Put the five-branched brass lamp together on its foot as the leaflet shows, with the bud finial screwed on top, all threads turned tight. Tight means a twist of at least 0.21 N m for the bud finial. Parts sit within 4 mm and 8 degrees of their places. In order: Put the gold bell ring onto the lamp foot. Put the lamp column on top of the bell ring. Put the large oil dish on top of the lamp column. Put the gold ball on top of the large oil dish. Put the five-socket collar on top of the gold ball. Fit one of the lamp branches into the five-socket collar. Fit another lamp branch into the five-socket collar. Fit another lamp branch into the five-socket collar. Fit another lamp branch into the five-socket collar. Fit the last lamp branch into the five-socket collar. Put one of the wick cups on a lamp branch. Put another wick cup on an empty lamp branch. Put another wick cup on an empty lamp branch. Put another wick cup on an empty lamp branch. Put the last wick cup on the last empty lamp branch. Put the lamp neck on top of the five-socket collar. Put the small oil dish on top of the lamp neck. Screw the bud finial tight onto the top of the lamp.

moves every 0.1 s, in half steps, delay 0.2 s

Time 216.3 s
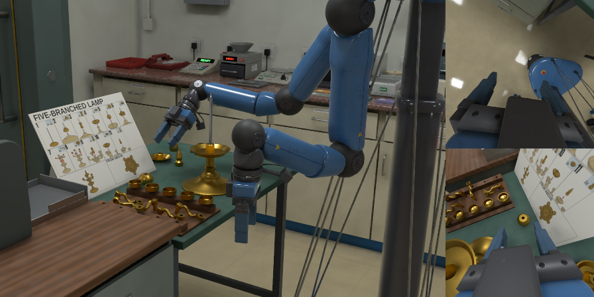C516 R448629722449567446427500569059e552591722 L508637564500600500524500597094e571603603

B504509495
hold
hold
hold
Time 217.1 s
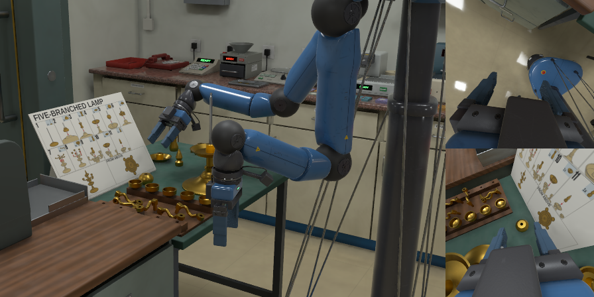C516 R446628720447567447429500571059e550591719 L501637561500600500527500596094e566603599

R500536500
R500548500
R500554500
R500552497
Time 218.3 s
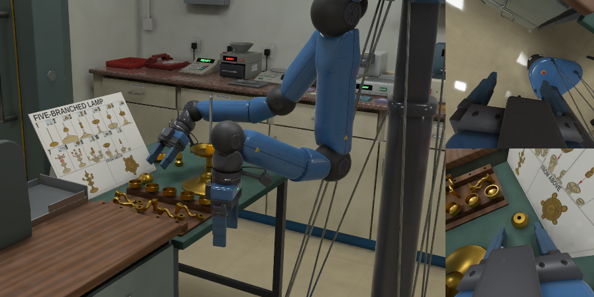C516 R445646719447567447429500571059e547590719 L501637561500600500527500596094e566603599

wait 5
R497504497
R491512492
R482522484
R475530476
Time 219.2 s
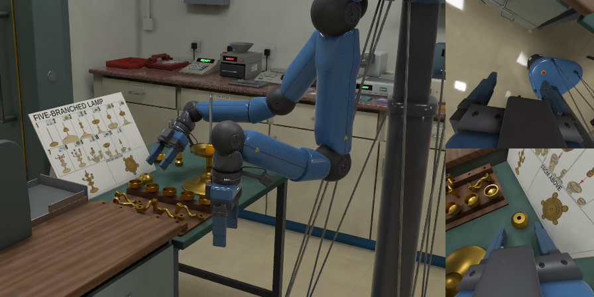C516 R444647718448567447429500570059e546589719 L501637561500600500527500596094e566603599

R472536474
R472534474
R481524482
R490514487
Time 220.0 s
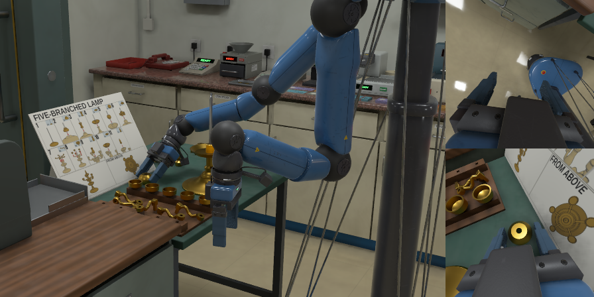C516 R436657711447567447429500571059e535582719 L501637561500600500527500596094e566603599

R500500500498500499460
R499498502500500500460
hold
R500498500500500500460
R500498500500500500490
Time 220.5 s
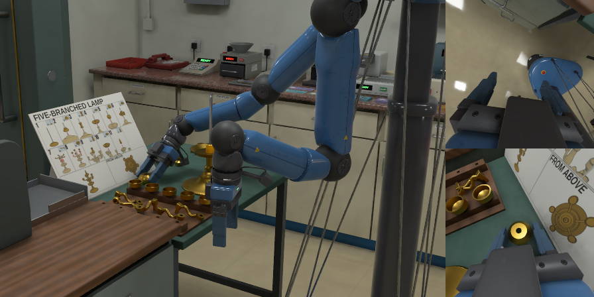C516 R436657711448567447429501570049e535581720 L501637561500600500527500596094e566603599

R500498500500500500490
R500498500500500500490
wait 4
R500494500e501498498 L500496500
R500482500e501486498 L500484500e500484500
R500464500e503470500 L500466500e500468500
R502450501e507464498 L503454500e498458499
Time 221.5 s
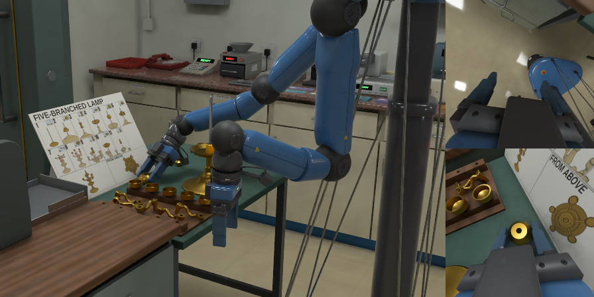C516 R436656711448567447429501570049e535580720 L501636561500600500527500596094e566602599

R503444500e511468496 L503450500e498458499
R502450501e507466498 L501454498e498460499
R502458501e503462500 L500458500e498460499
R500460500e500460500 L500462500e500460500
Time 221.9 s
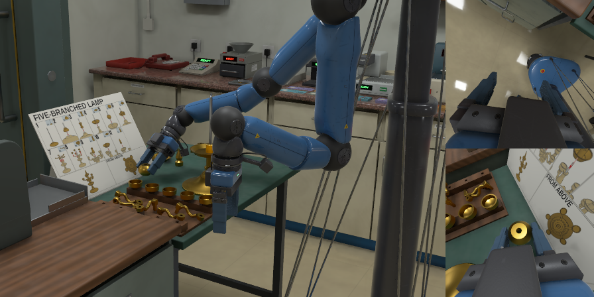C516 R436646711448567447429501571049e536572719 L501626561500600500527500596094e566593599

R500460500e500460500 L500462500e502460501
R501468498e494456500 L503470500e503460503
R503484500e492466504 L503486500e505474504
hold
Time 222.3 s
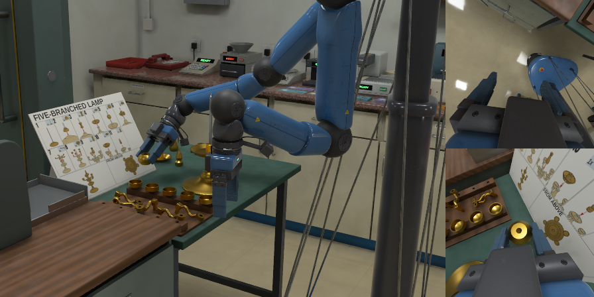C516 R436638711448567447429501570049e535563719 L501618561500600500527500596094e566584599

hold
hold
hold
R500486500
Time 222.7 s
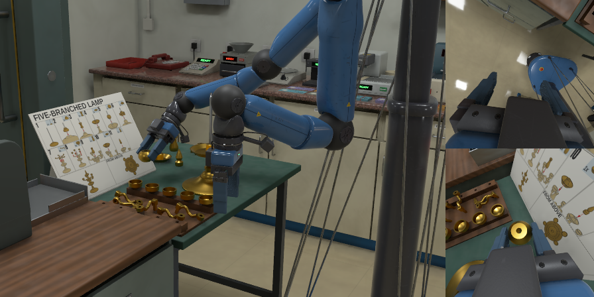C516 R437637711448567447429501570049e535561720 L501617561500600500527500596094e567583599

R503474500
R507456498
R514440499
R523420498
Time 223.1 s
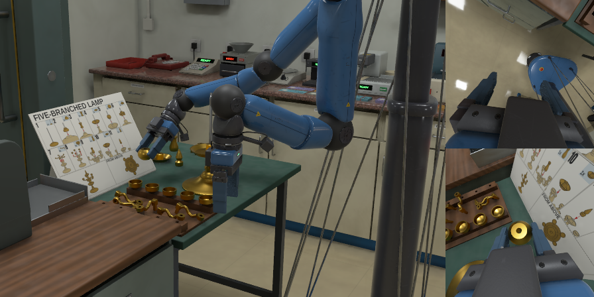C516 R437634711448567447429501570049e539565718 L501617561500600500527500596094e566583599

R534408497
R544404495
R548406493
R552410494
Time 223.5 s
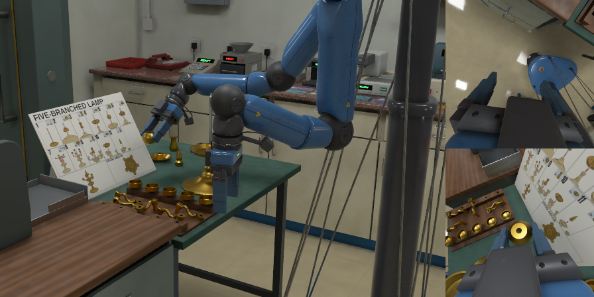C516 R443616711448567448429501571049e550572715 L501617561500600500527500596094e566583599

R558412494
R562414492
R566418493
R572422493500498503500
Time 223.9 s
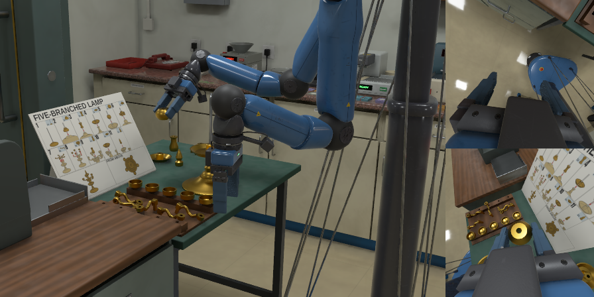C516 R455597710448567448429500571049e559577713 L501617561500600500527500596094e566583599

R576428491
R582436490
R583444492
R577460492
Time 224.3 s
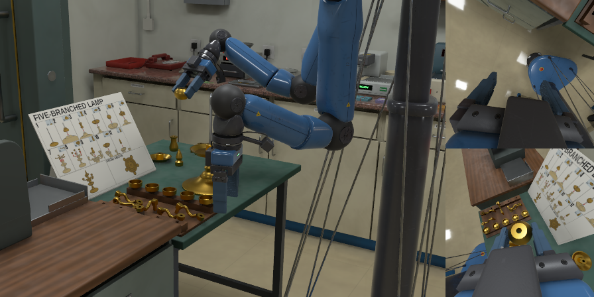C516 R471581708447567448429499571049e568580711 L501617561500600500527500596094e566583599

R566476493
R546492495
R529504496
R514508499
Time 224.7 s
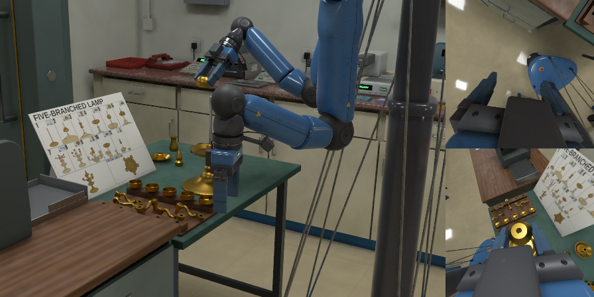C516 R487574707447567448429499571049e576582708 L501617561500600500527500596094e566583599

R504506501
R500502500
hold
hold
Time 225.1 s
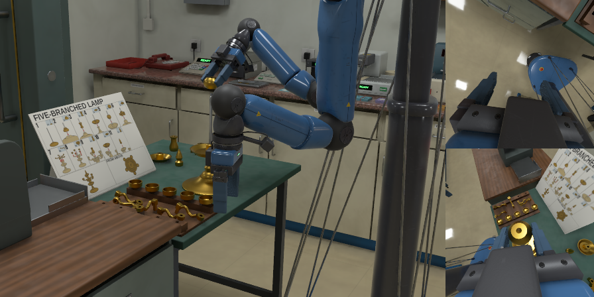C516 R489575707448567447429500570049e578582708 L501617561500600500527500596094e566583599

hold
hold
R503500500
R503502500
R502504501498500499500
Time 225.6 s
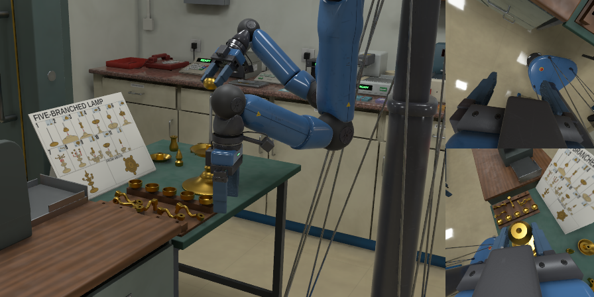C516 R489576707448567447429500570049e578582707 L501617561500600500527500596094e566583599

R502506501
R502506501
R500508500
R500508500
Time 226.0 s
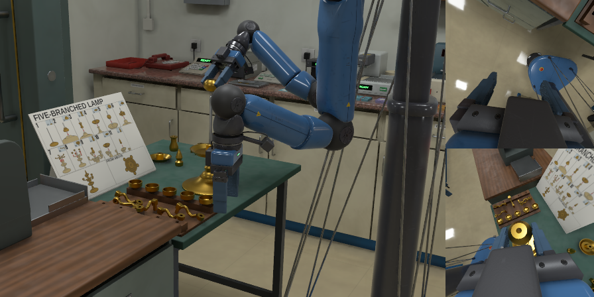C516 R489577707448567447429501570049e579582707 L501617561500600500527500596094e566583599

R503508500
R503508500
R500508500
R500508500
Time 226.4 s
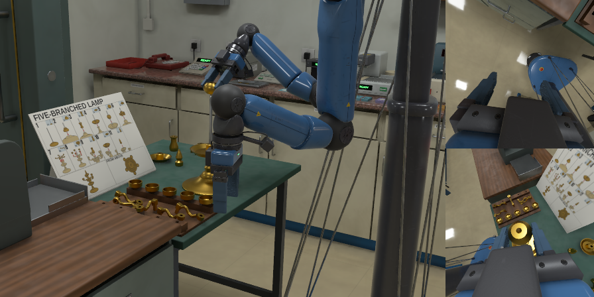C516 R490580707448567447429501570049e580582706 L501617561500600500527500596094e566583599

R501508498
R503506500
R503504500
R500502500
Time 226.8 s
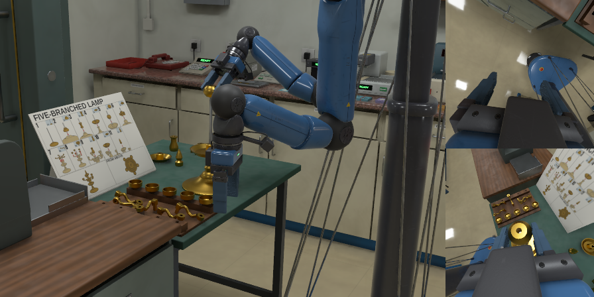C516 R489582707448567447429501570049e581583706 L501617561500600500527500596094e566583599

hold
hold
hold
R502506501
R503518500
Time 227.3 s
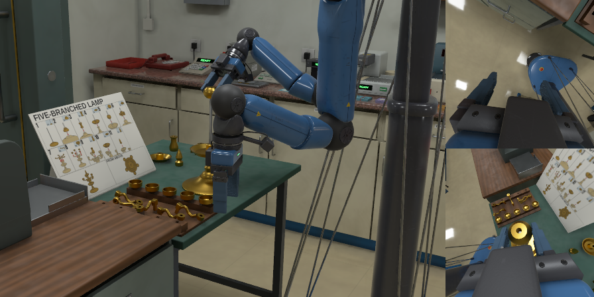C516 R489583707448567447429501570049e581583706 L501617561500600500527500596094e566583599

R503540500
R501558498
R500574500
R502582501
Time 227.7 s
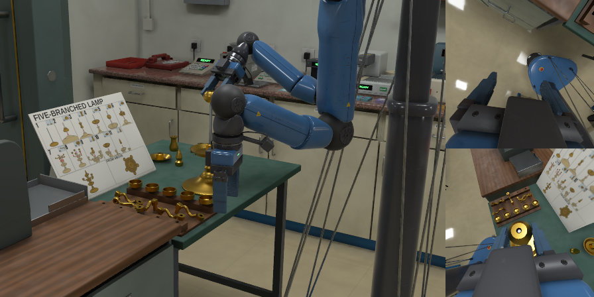C516 R489589707448567447429501570049e585583704 L501617561500600500527500596094e566583599

R502586501
R502584501500502500500
R503570500
R503554500
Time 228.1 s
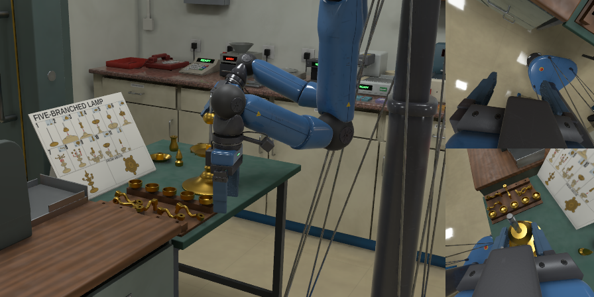C516 R489608707448567447429501570049e590583701 L501617561500600500527500596094e566583599

R502536501
R502522501
R502512501
R501506498500500500525
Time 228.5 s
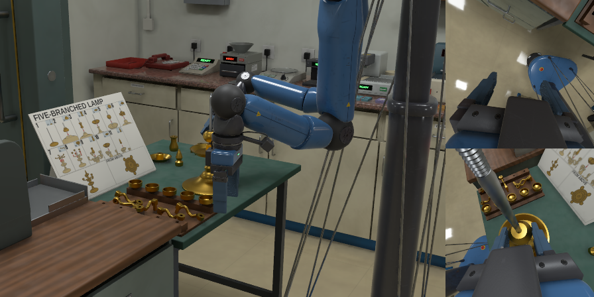C516 R489619707448567447429501571049e591583701 L501617561500600500527500596094e566583599

R501504498
hold
hold
hold
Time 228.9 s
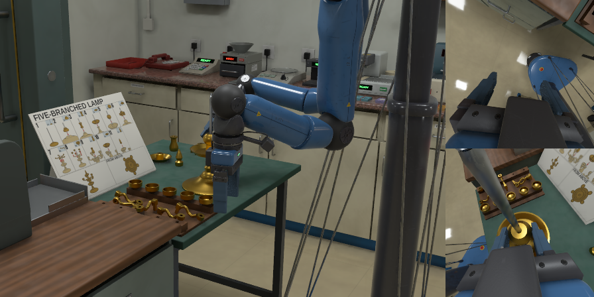C516 R489620707448567447429500571049e591583701 L501617561500600500527500596094e566583599

R500500500
hold
hold
R505494504
R508488509
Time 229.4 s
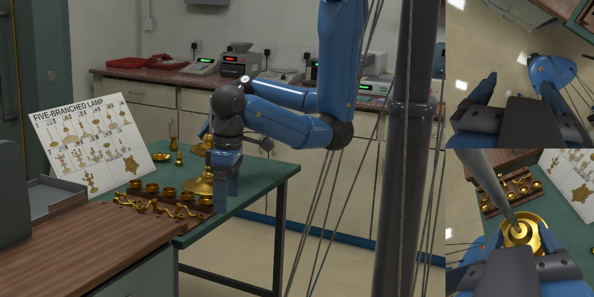C516 R489621707448567447429501571074e591583701 L501617561500600500527500596094e566583599

R517480517
R523472522
R522470527500506500500
R518474531500514500480
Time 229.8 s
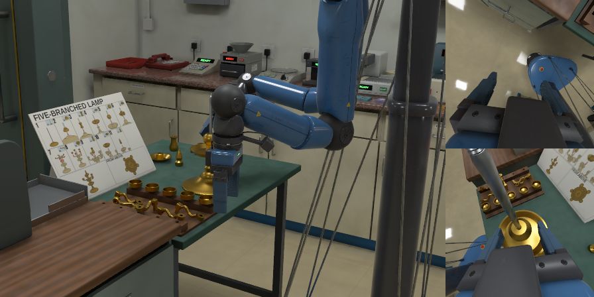C516 R492618710448567447429501571074e592583700 L501617561500600500527500596094e566583599

R509486545500528500500
R502500559500544500500
R496510573500552500500
R494514581500556500500
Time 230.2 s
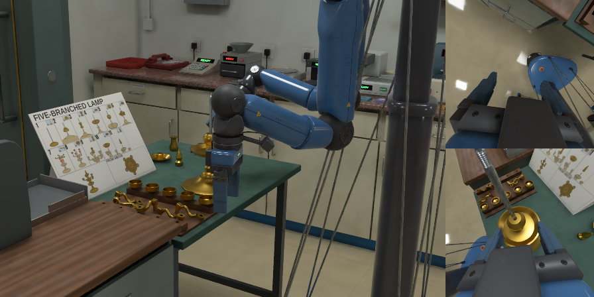C516 R495613718440567456442501581065e596583697 L501617561500600500527500596094e566583599

R492518587502558501500
R492524587502558501500
R490526589500558500500
R490526589501558498500
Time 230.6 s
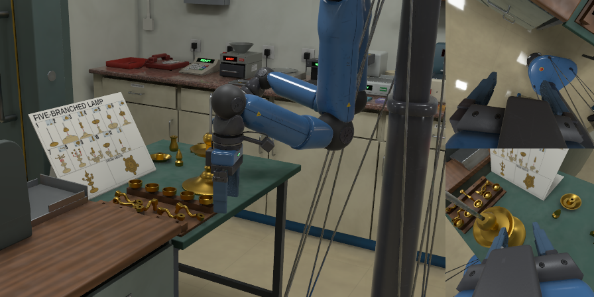C516 R494617736427567485480501598054e598583695 L501617561500600500527500596094e566583599

R490528589503558500500
R492528587502558501500
R492530587500556500500
R493532586501554498500
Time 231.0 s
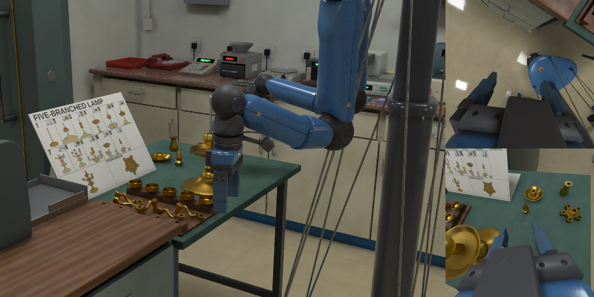C516 R492623756428567517523501597054e596583697 L501617561500600500527500596094e566583599

R491532582501552498500
R491532579500550500500
R489534577500548500500
R488536576501546498500
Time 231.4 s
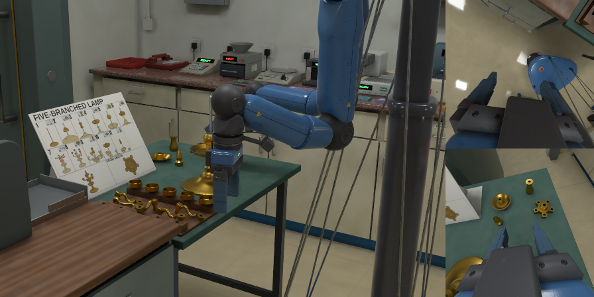C516 R490630774440567544559501581054e588583703 L501617561500600500527500596094e566583599

R487536568503540500500
R486536556502534501500
R488528539500522500500
R491516523501512498500
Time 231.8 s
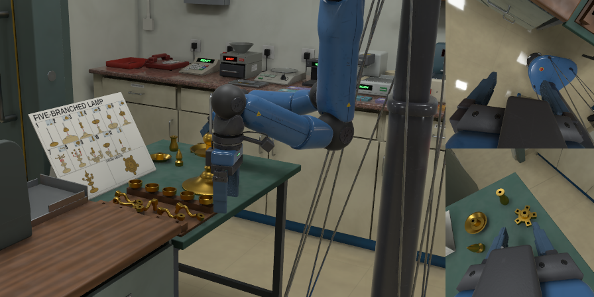C516 R488638790457567561582500558054e576581711 L501617561500600500527500596094e566583599

R497508510
R499502502500502500500
R501500498
hold
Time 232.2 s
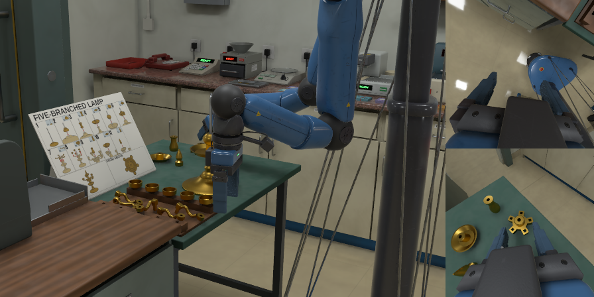C516 R486642795462566565586500551054e572580714 L501617561500600500527500596094e566583599

hold
hold
R497504503498500499500
R495508506
R490514512
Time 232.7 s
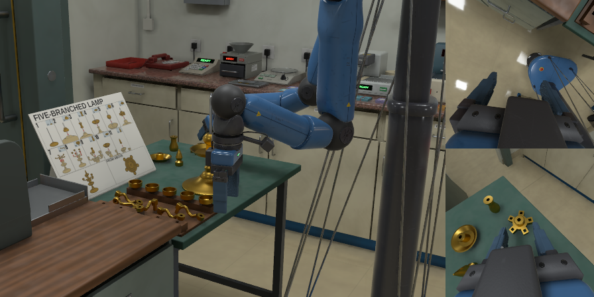C516 R486642795462567564586500550054e571580714 L501617561500600500527500596094e566583599

R486522520
R482528527
R483532530
R484530528
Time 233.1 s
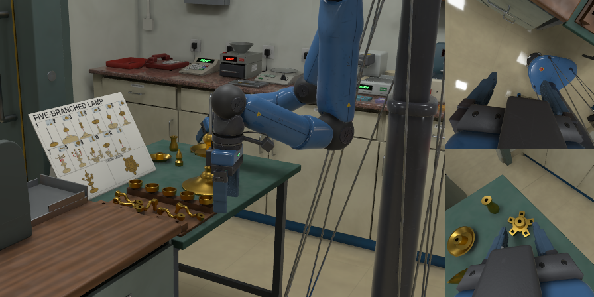C516 R483646798463567564586500550054e565578719 L501617561500600500527500596094e566583599

R486524522
R490514515
R495508509
R498504506
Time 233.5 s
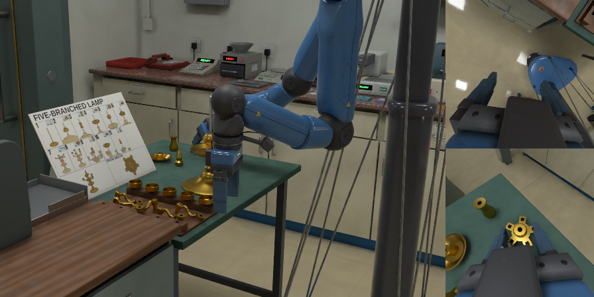C516 R480652804463567564586500550054e558573725 L501617561500600500527500596094e566583599

hold
hold
hold
R501500498500500500460
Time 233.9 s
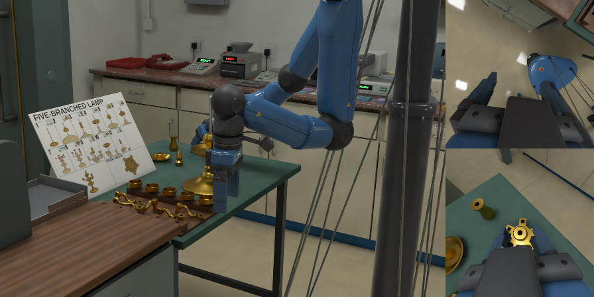C516 R479653805463567564586500550054e556572726 L501617561500600500527500596094e566583599

R501500498500500500460
R500498500500500500460
R500498500500500500460
R500500500500500500463
R500500500
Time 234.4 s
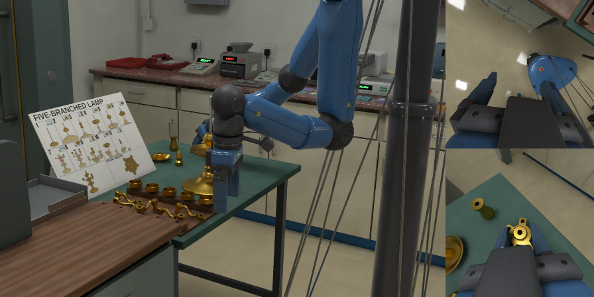C516 R479653805463567564586500550030e557573726 L501617561500600500527500596094e566583599

R500496500
R500488500
R500474500
R498458499
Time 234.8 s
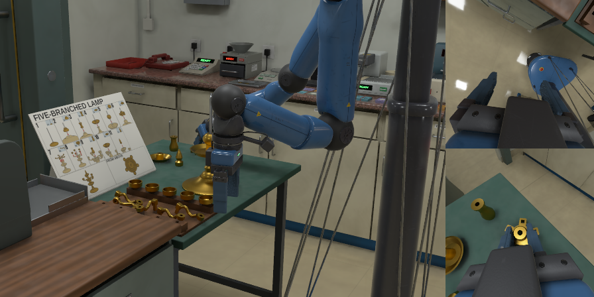C516 R480653805463567564586500550030e557573726 L501617561500600500527500596094e566583599

R502440488
R502424473502498501500
R504416459
R506410450502498501500
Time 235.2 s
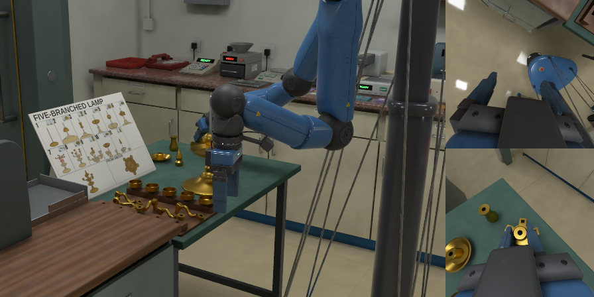C516 R480643803463568564586500550030e564577720 L501617561500600500527500596094e566583599

R505408444502498501500
R505410441502496501500
R506410437
R506412434502498501500
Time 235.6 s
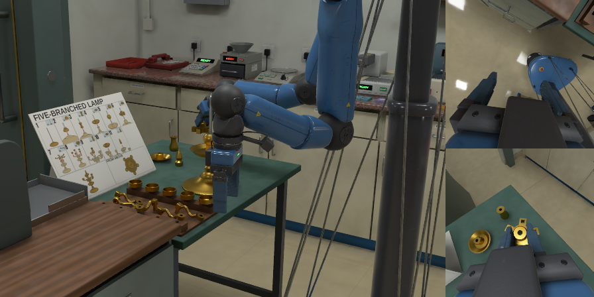C516 R481624792462568563585500552030e573581712 L501617561500600500527500596094e566583599

R506414431502498501500
R507416430502498501500
R507418427502498501500
R507420424500496500500
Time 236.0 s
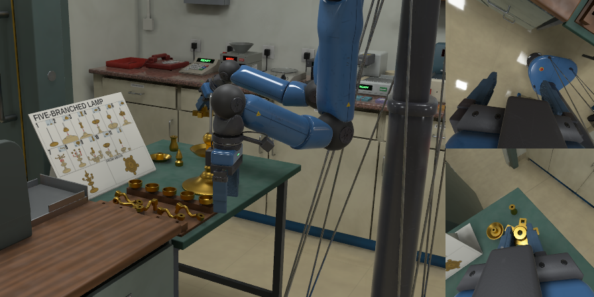C516 R483606777460568562584500554030e578582707 L501617561500600500527500596094e566583599

R508424423
R508426420502498501500
R507430414502496501500
R507434411
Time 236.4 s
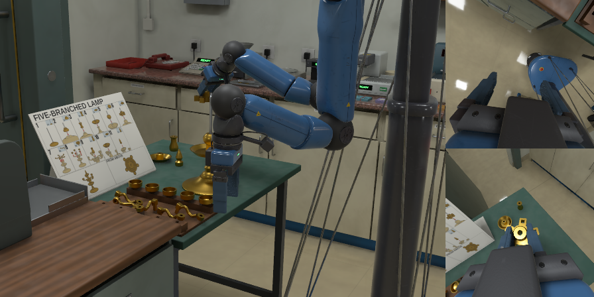C516 R484589760459568561583500556030e579582704 L501617561500600500527500596094e566583599

R508440410502498501500
R509444406502496501500
R509452403500496500500
R509460400500496500500
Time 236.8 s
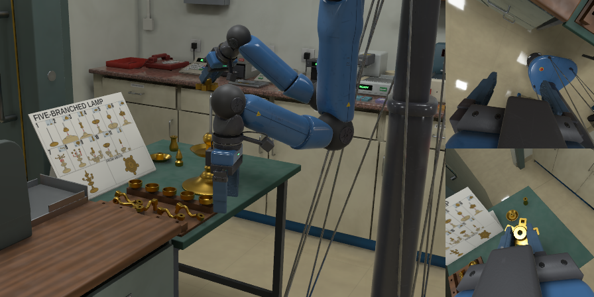C516 R487576740457567560581500558030e577582701 L501617561500600500527500596094e566583599

R510474401
R508488410502496501500
R507500427
R505508451500498500500
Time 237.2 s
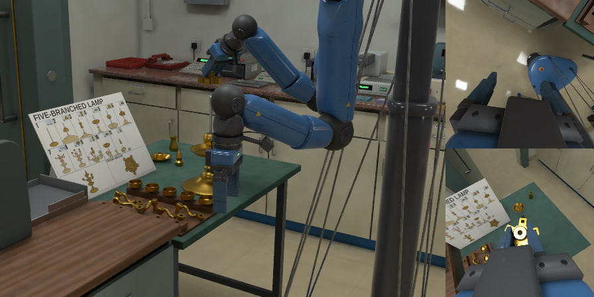C516 R489569719455568559579500561030e574582697 L501617561500600500527500596094e566583599

R501510474
R501508490
R501502496
hold
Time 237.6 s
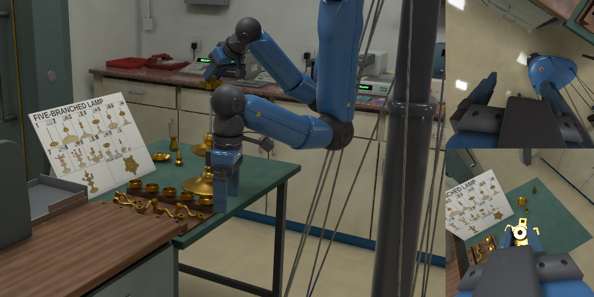C516 R490571710454568558578500562030e575582695 L501617561500600500527500596094e566583599

hold
hold
hold
R500498500
hold
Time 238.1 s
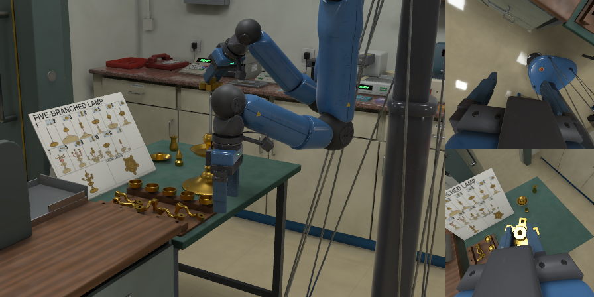C516 R490571710454568558578500562030e575582695 L501617561500600500527500596094e566583599

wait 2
R501498498500498503500
R501502498
R501504498
R501504498
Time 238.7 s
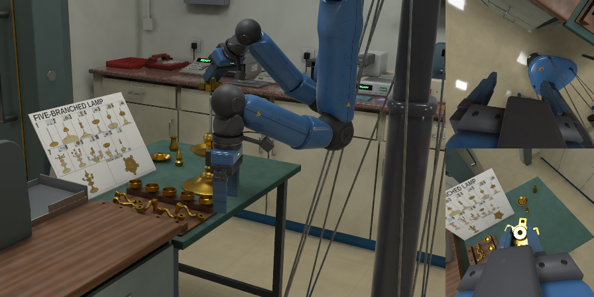C516 R489572710453567557578501563030e577582696 L501617561500600500527500596094e566583599

R500504497
R501506498
R501506498
R501506498
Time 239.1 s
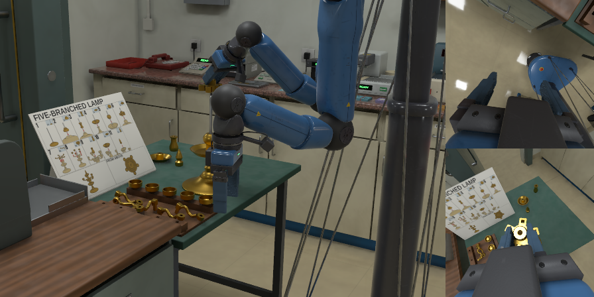C516 R489573709453567557578501563030e577582696 L501617561500600500527500596094e566583599

R503506500
R503506500
R500504500
R500504500
